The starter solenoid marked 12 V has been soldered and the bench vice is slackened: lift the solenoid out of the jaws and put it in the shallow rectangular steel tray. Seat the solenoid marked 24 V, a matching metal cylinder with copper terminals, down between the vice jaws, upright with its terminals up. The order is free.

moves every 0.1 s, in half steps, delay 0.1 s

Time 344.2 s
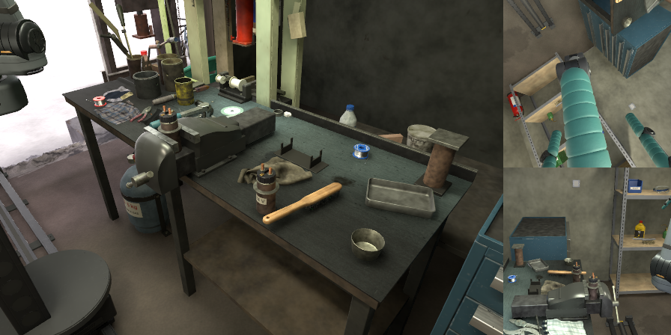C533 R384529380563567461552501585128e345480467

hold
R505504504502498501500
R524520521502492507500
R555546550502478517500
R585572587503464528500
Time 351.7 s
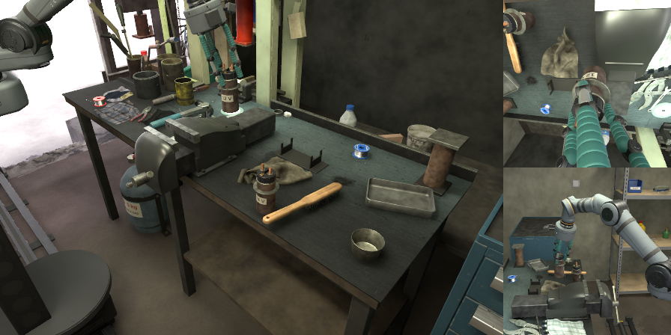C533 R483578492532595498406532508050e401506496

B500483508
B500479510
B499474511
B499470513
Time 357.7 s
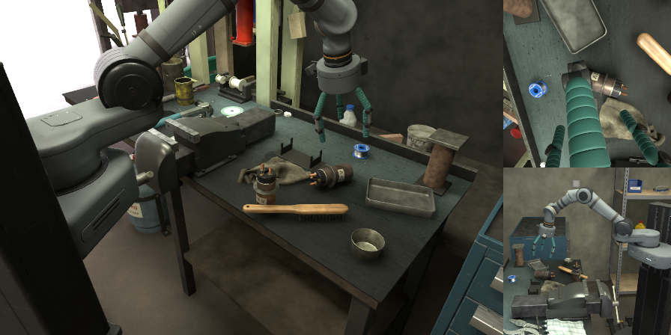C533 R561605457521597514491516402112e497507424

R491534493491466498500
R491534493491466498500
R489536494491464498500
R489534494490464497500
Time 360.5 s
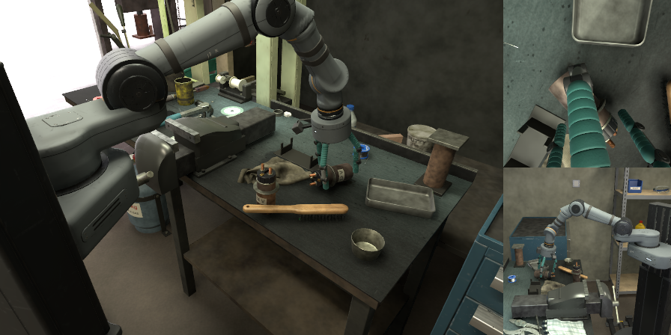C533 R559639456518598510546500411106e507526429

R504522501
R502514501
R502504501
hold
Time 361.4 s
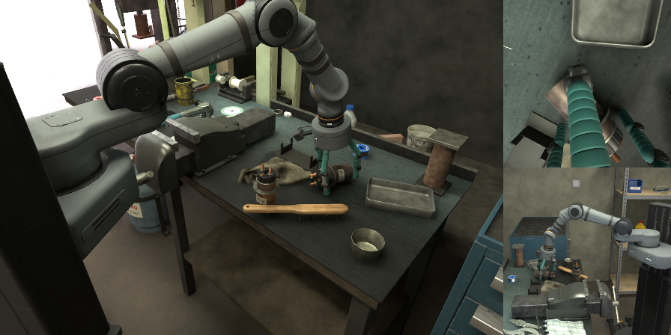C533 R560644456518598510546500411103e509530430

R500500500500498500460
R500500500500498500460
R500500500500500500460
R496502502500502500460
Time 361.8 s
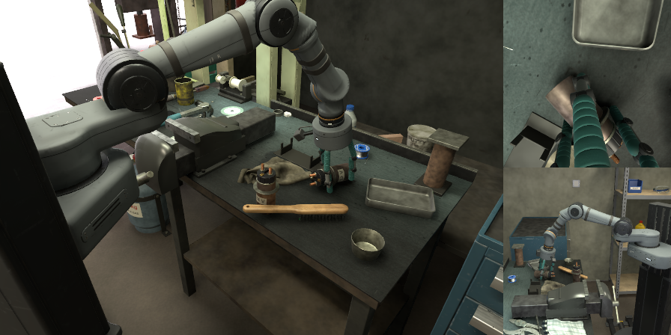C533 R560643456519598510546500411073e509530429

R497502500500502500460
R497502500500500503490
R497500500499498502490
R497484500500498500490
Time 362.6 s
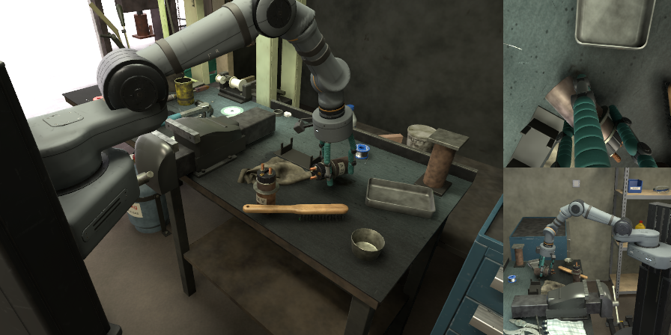C533 R560636456518598510546500411071e507526429

R508464506503520500500
R508476506504530501500
R509478507506534499500
R511478506507536498500
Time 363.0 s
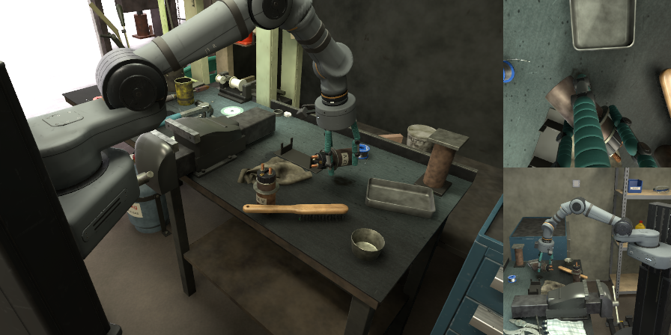C533 R562630457519598508530502405071e505522429

R511478506506538499500
R511478509506536499500
R509482507506536499500
R511480506506536499500
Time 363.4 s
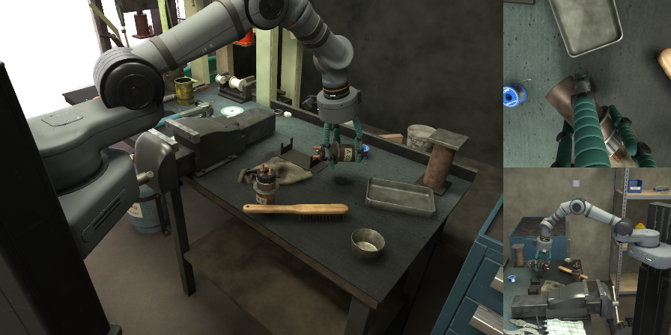C533 R564626459522597506503506400071e504522431

R511480506506536499500
R512478507507536498500
R511480509507538498500
R511480509504536498500
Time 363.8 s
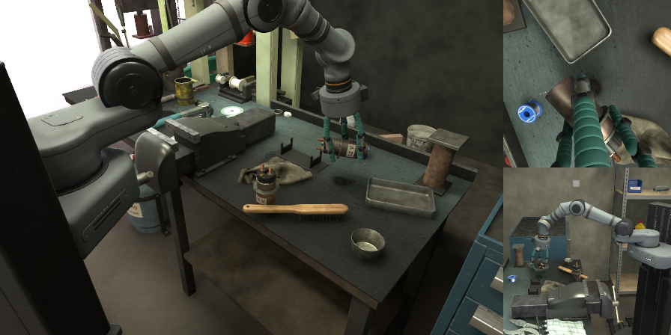C533 R567623460524597504475510404071e503524432

R509482507504536498500
R511480509507536498500
R509480507506534499500
R506486502503520500500
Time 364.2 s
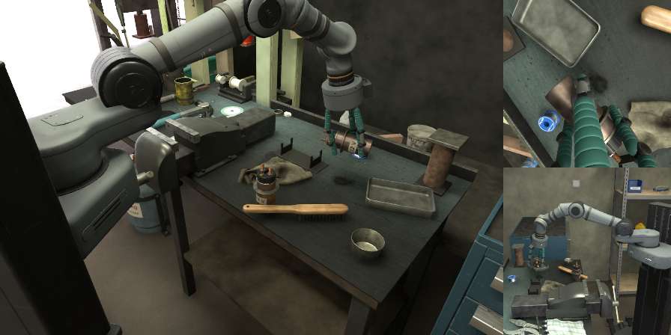C533 R569620462524597500449513415071e503527434

hold
hold
hold
R497492500501500498500
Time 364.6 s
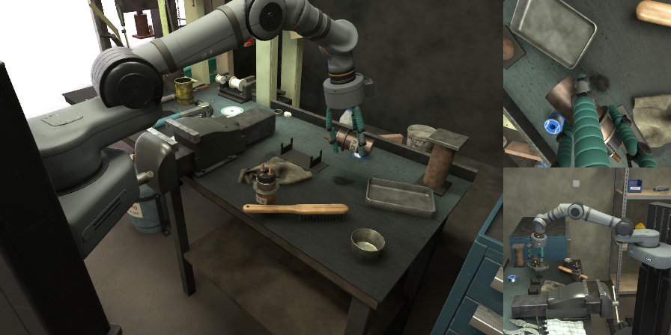C533 R570620462524597499444513418071e503528435

hold
R500494500 B498498501
B495492504
R501492498 B490482508
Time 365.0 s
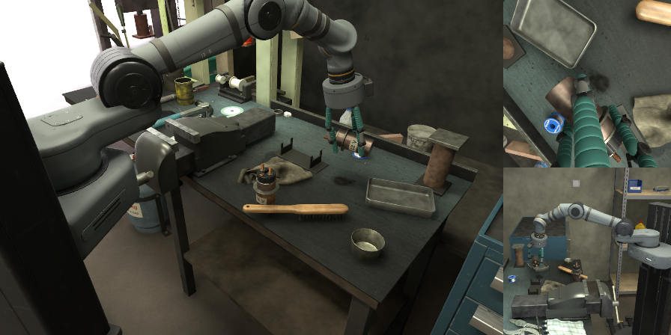C533 R569620462525597499444514418071e503528435

B485473512
B480464515
B475458518
B470452522
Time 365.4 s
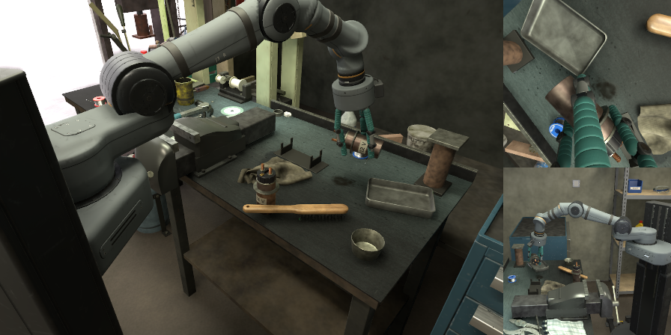C533 R576620458525597500447514416071e509528429

B467448524
B465446525
B463445526
B461445526
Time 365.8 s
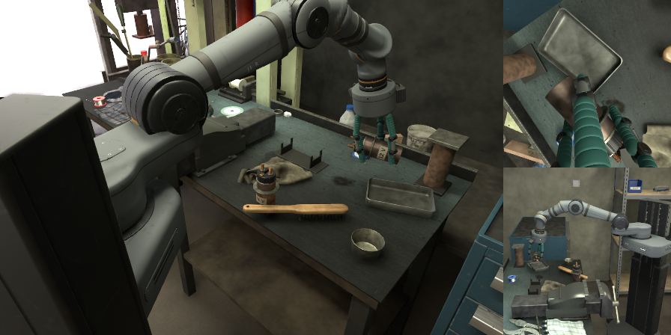C533 R586620449525597502454514412071e522528416

B461448525
R498494499 B462452524
B465457522
B469462519
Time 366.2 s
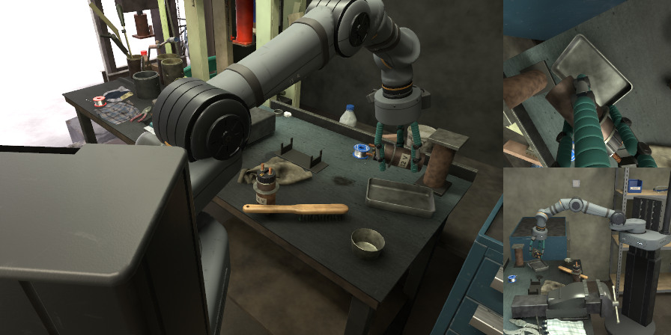C533 R596620439524597504460514409071e535528402

B474469516
B479476512
B485484508
B493492504
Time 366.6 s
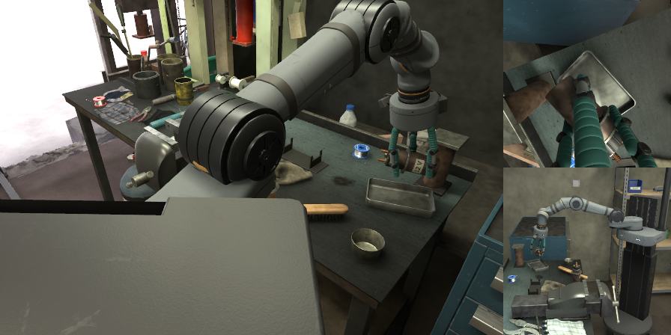C533 R602620434524597505465514408071e543528392

hold
hold
hold
hold
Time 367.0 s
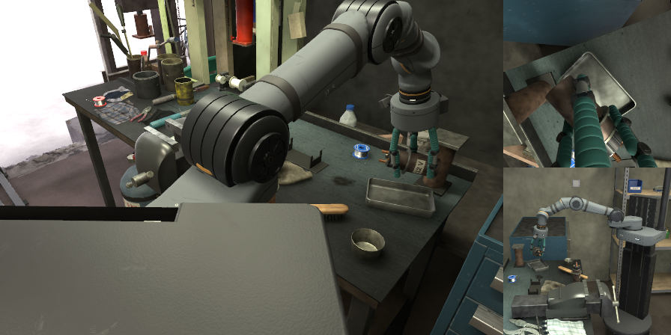C533 R602620434524597505465514407071e544528391

hold
hold
hold
hold
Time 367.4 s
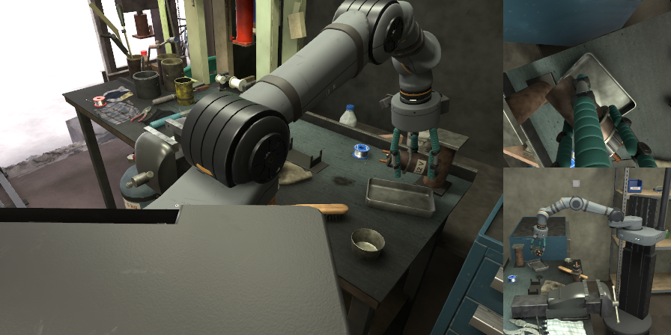C533 R602620433524597505465514407071e544528391

hold
R498496499
R498506499e498508499
R498522499e500526500
R498536499e500538500
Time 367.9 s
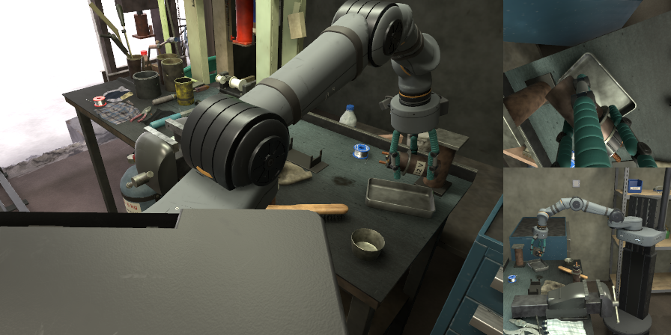C533 R602622433524597505465514407071e544529391

R500542500e500544500
R498544499e500544500
R498536499e498540499
R498522499e498530499
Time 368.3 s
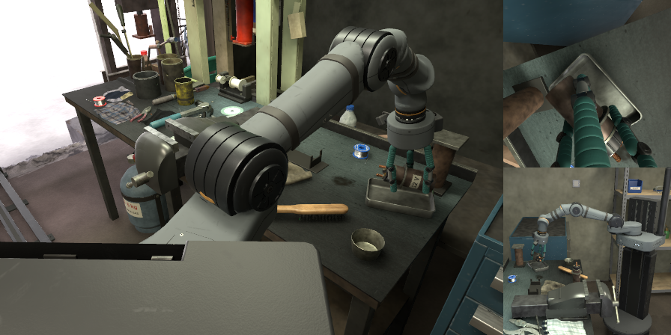C533 R602632433524597505465514407071e544539391

Re497514500
hold
hold
hold
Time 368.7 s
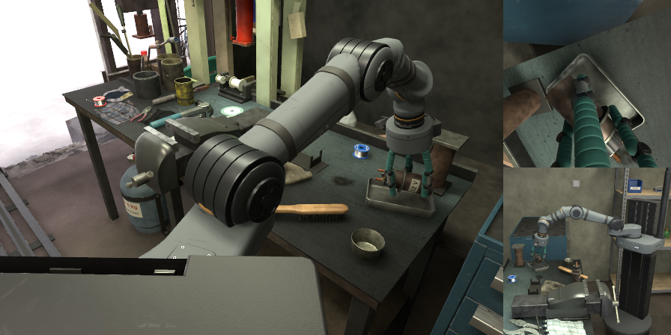C533 R602634433524597505465514407071e544543391

hold
R496506499497500500500
R494516498
R494522498497498500500
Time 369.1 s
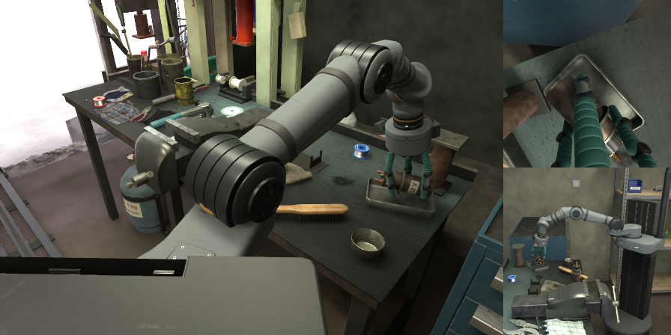C533 R602636433523597504465512407071e544544391

R497518498497498500500
R496514499
R500510500
R500510500
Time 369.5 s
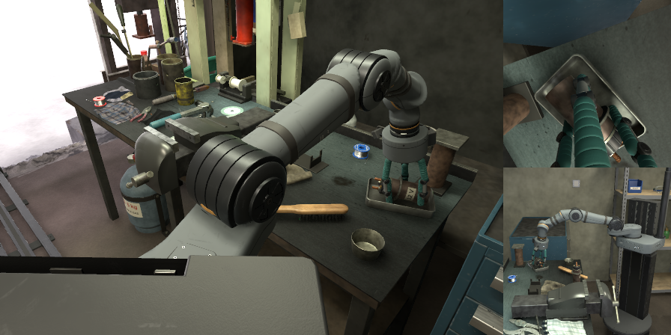C533 R601641433523597502466510407071e544548393

R500510500
hold
hold
R498508499498500499517
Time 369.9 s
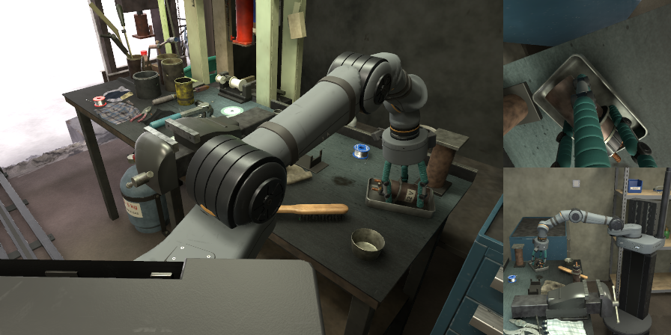C533 R601642433523597503466511407071e545550393

R498506499
R498504496
R498500496500500500500
hold
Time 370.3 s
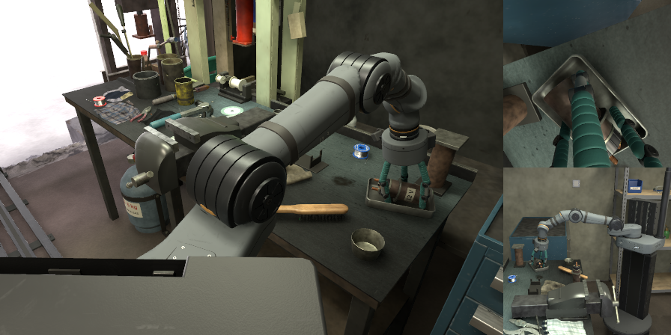C533 R601643433523597502466510407087e545549393

R500496500
R500484500
R500466500
R498448499
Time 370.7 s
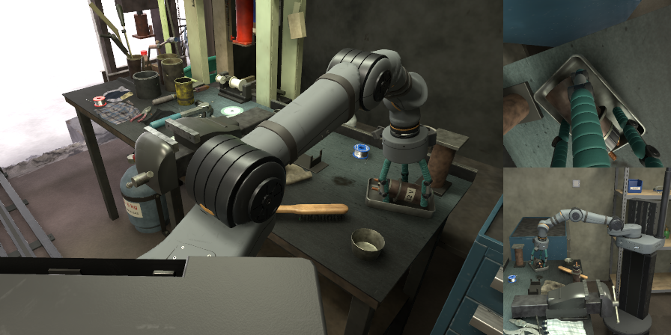C533 R601640433523597503466511407088e545548392

R498436499
R492432497500502500500
R479436494500506500500
R449456491503516502500
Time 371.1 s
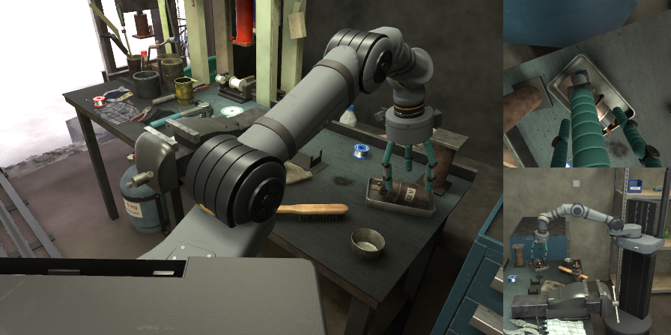C533 R600626432523597503465511407088e543540391

R421478487506526502500
R405492484507532501500
R400496482506532502500
R401500481508532503500
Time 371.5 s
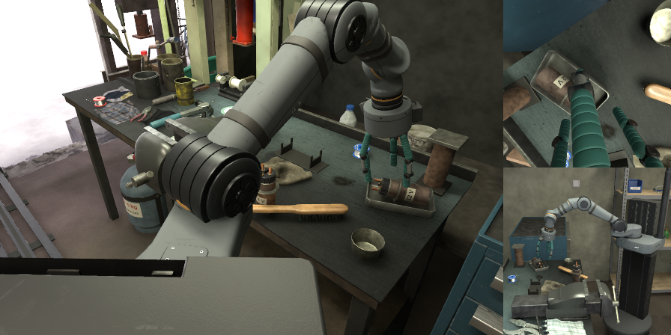C533 R583622429523597504447516416088e530527389

R404504480508532503500
R405508482506528502500
R407512483503524502500
R407516483503524502500
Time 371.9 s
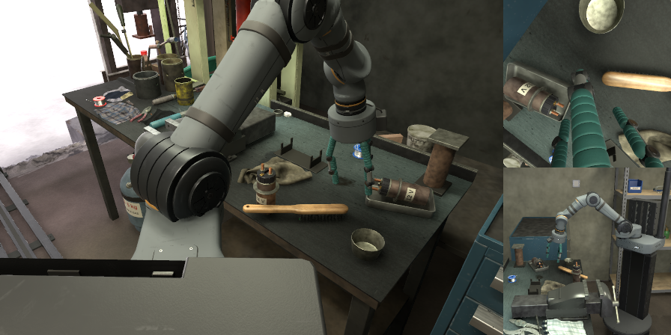C533 R562623425523597505430520431088e514519386

R411518484503524502500
R418516484504522501500
R427514486504520501500
R445510490503514502500
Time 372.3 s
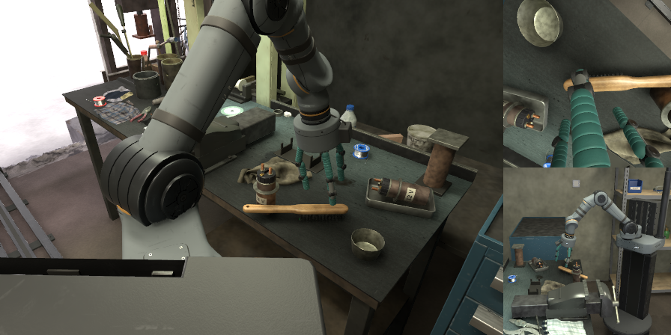C533 R544626422523597505419522445088e500515385

R463508492502510501500
R482506496
hold
R500500500499500502500
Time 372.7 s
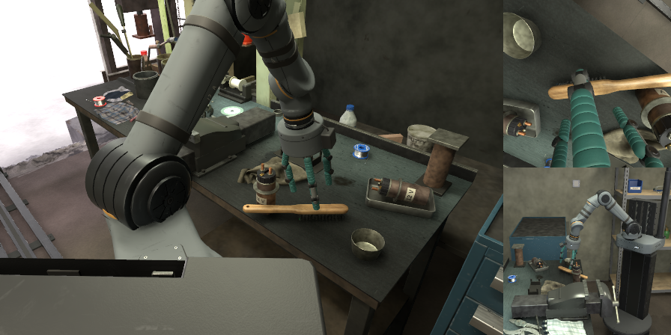C533 R537628421523597505416522451088e494515384

hold
hold
R503516502
R508532503
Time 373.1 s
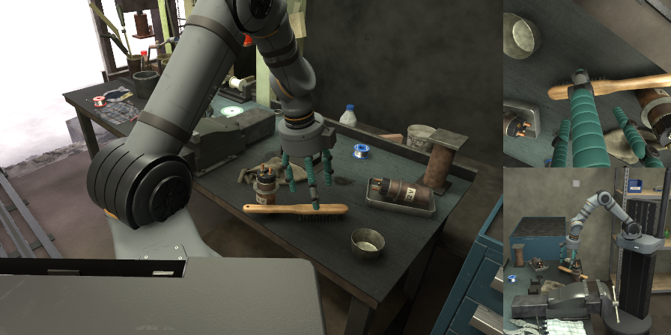C533 R537628421522597505416522451088e495515384

R510546503
R512552504
R510546503
R509536502
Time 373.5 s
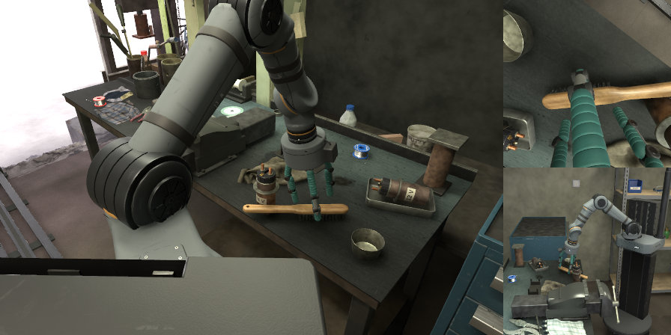C533 R539638421522598504416521451088e498521388

R509528502e517516514
R504522501
R503512500
R500504500
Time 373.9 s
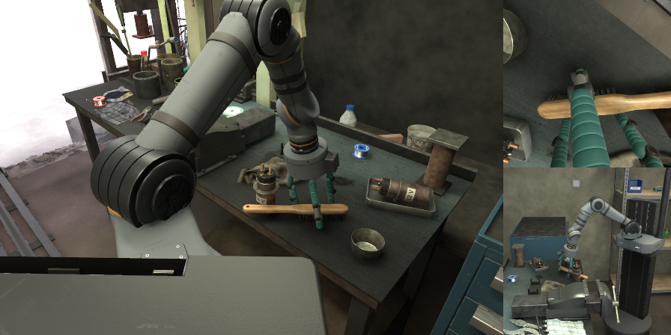C533 R541644422522597504416521450088e502525391

hold
hold
hold
hold
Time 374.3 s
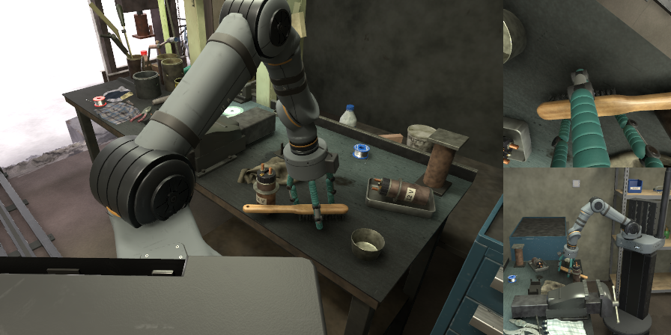C533 R541644422522597505416521451088e502525391

R500500500500500500460
R500500500500502500460
R500500500500500500460
R502500501500500500460
R503500500500500500460
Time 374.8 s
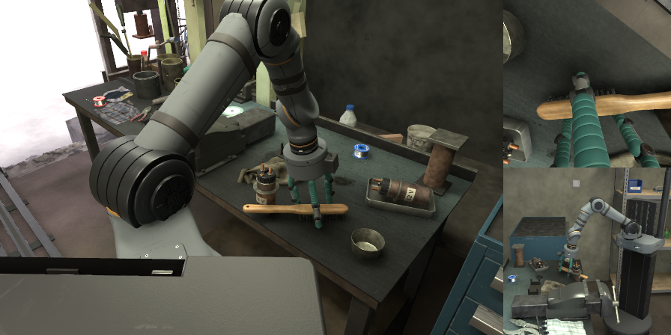C533 R540644422522597505416521451074e502525391

R503502500500500500460
R500500500500500500460
R500498500500498500460
R502492507500492500490
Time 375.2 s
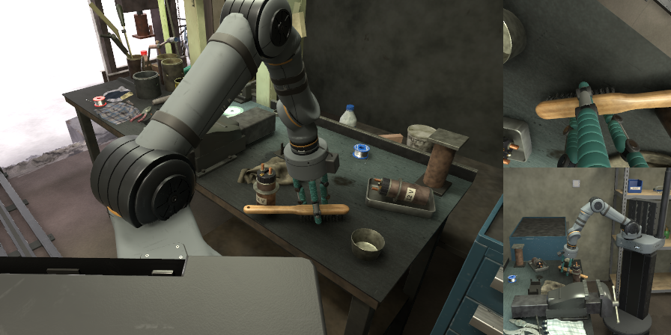C533 R541644422522597505416521451044e502525391

R503486515500484500490
R504490521500474500490
R504496524500468500500
R506498525500466500500
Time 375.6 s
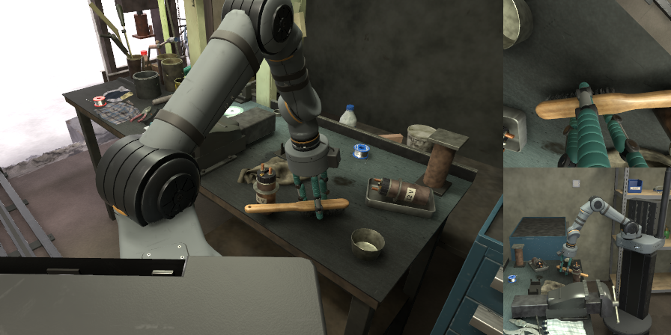C533 R541642425521597507422521441043e503524391

R505498527502464501500
R505498527502466501500
R506500525500466500500
R506502525500466500500
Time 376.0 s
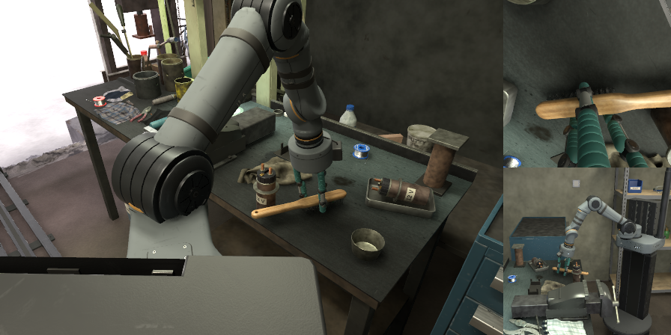C533 R542642430519597512440521423043e507523393

R504504524502468501500
R504508518502478501500
R501512511502488501500
R501508506
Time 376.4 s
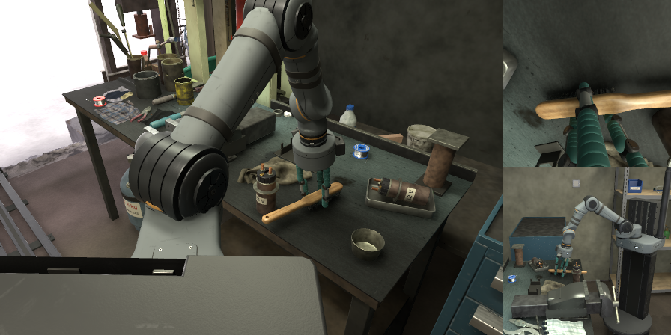C533 R544643435516597516458521412043e511524395

hold
hold
R500502500500500500540
R500502500500502500540
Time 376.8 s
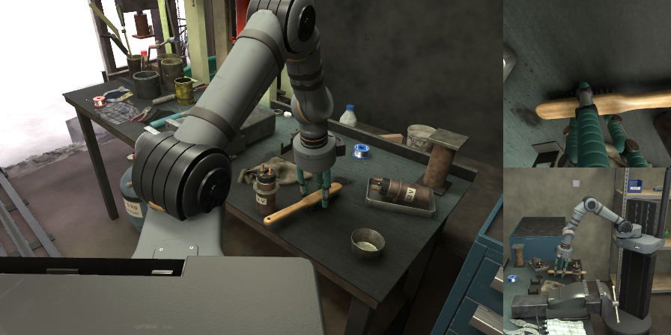C533 R544644436515597517460522411043e512525395

R500502500500500500540
R498502499498498499540
R498500499498498499536
R498498499500500500500
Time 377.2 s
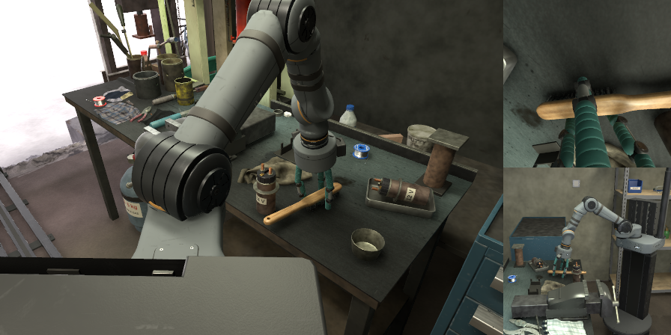C533 R544644436515597517460521411067e512525395

R498482499
R498462499
R498440499
R497426498
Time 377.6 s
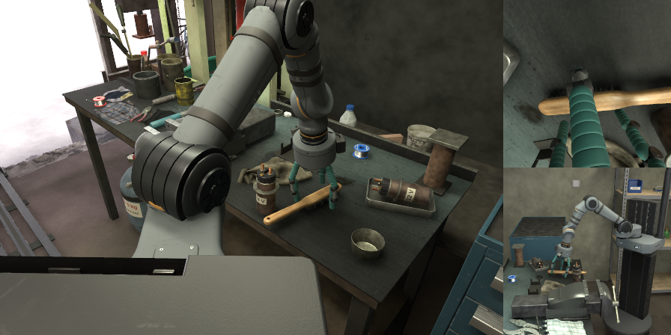C533 R543640436515597517460522411095e510522394

R490414497500502500500
R479406494500504500500
R471400492500504500500
R463402489502506501500
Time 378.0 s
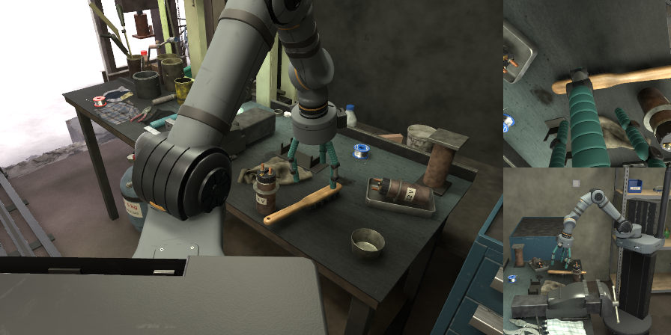C533 R541622435516597517459522412095e504511386

R445420485502514501500
R426444480504522501500
R409470477508528499500
R399490474508532499500
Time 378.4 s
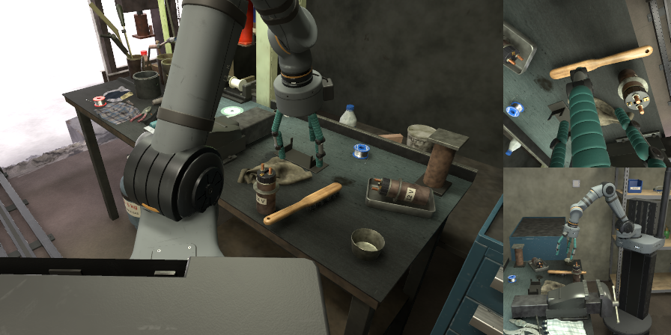C533 R530605432517597519451525417095e491502375

R401498474508530499500
R416500477507526501500
R437502484504520501500
R459502488503514500500
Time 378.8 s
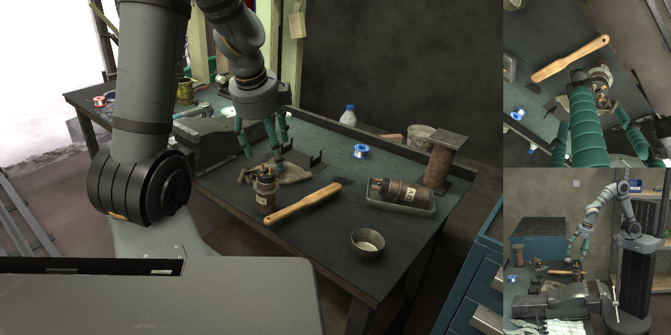C533 R509603426522595522434531431095e474498367

R479502494
R493500499500502500500
R500500500
hold
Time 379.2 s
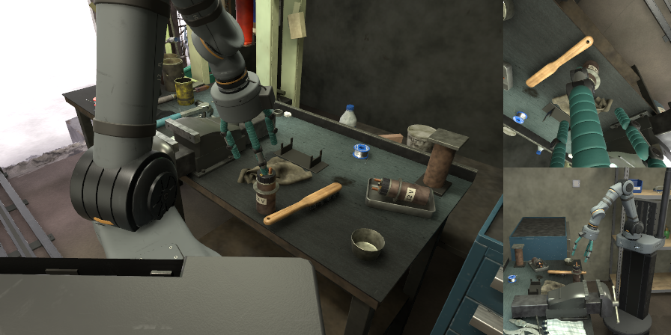C533 R503604425524595522430532437095e469498365

R502502501500500500477
R503516505500498500500
R510534510
R513556515499498502500
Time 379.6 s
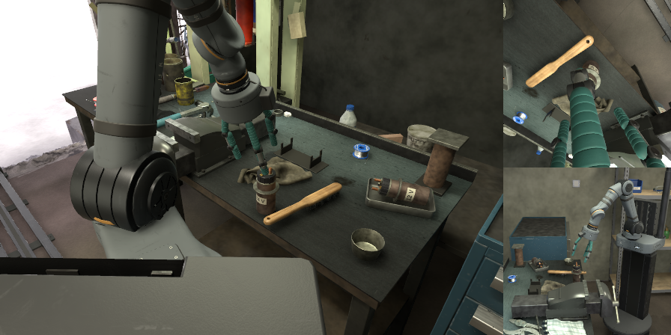C533 R504605425524595522430532436089e469498366

R515566520500496500500
R515560517
R511548511
R508536509
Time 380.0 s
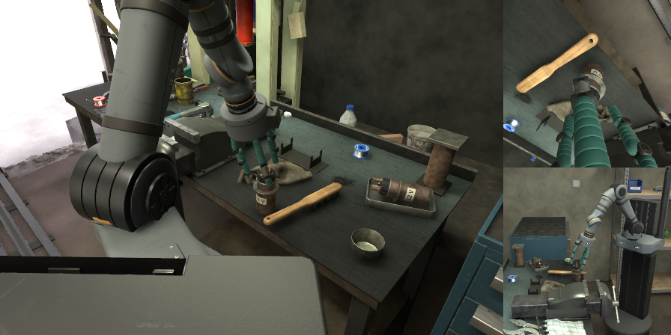C533 R507618429523595521431531435072e474504376

R505526507
R502514504
hold
hold
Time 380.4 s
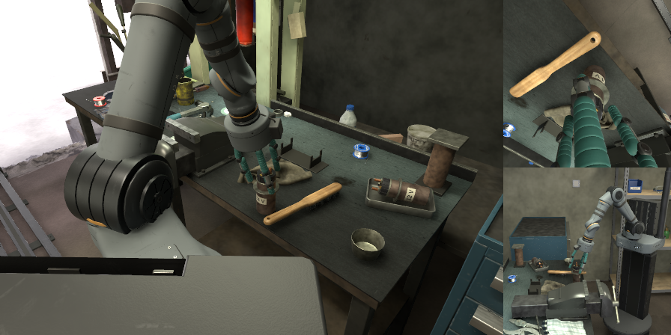C533 R508624430523595522431532435072e476508380

hold
hold
R500500500500500500460
R500500500500502500460
R502500501500500500460
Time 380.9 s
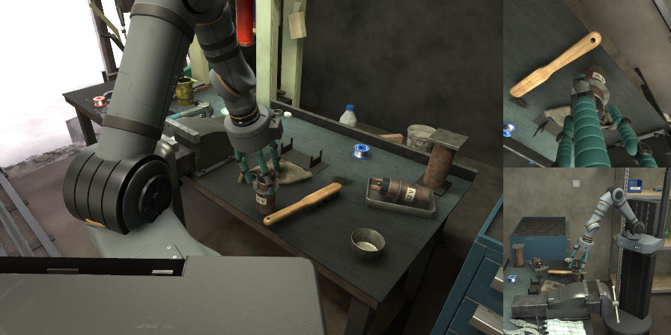C533 R508624430523595522431532435072e476508380

hold
R500500500
R500500500500502500460
R500500500500500500460
